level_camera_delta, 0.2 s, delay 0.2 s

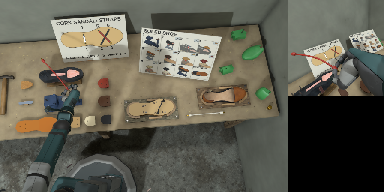R -383 1255 406, -47 56 68, 77 -11 63, 1, tips 18 35 106, 19 56 108, 6 45 63. Base. Camera 1482, 0 96 28, 100 0 0

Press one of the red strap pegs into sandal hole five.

R437493445511496525499t503519489i504482486m500500500
